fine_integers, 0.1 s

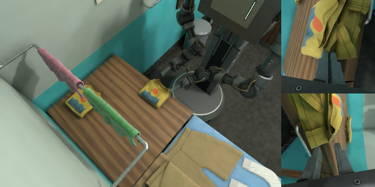R 372 -159 789, 94 -17 -30, 31 2 95, 26. L 425 -32 788, 81 -36 -45, -50 -4 -87, 3. Base. Camera 957 272 1882, -30 -35 -89, -73 68 -2
37211,-15945,78939,14731,13217,8822,2590,42451,-3177,78841,-15010,17996,-12926,307,0,0,0

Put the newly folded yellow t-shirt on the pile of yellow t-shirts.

37619,-15921,79748,14779,13422,8757,2590,42420,-3147,78854,-15005,17959,-12939,27,-4,0,-1
